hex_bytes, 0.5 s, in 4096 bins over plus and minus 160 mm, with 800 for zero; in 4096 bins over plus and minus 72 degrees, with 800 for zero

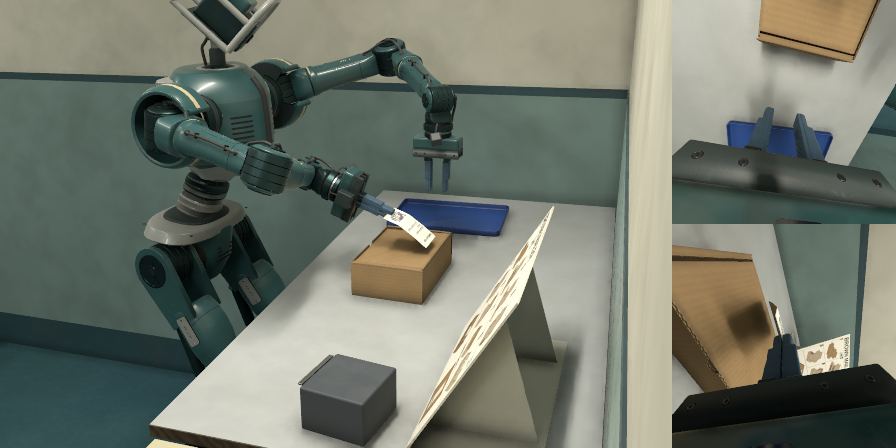R 100 546 1624, 87 35 -36, 32 -94 -14, 0. L 229 538 1794, 0 100 -1, -92 0 40, 28. Base. Camera 699, -1 33 94, 100 3 0

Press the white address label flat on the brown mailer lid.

71969B853800800800FFEDA47A987F8028047EDBDE800800800
